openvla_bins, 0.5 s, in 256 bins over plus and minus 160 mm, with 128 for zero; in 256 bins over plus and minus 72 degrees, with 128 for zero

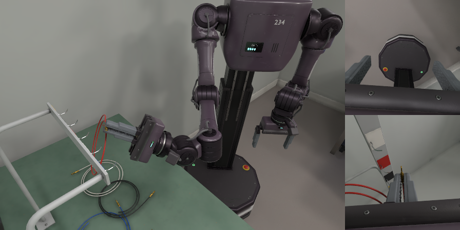R -149 29 539, -86 -33 -39, 43 -88 -21, 5. L 378 114 881, -2 79 61, -100 -4 3, 110. Camera 741, 2 -79 -61

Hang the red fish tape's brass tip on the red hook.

101 125 133 120 143 132 0 128 128 128 128 128 128 255
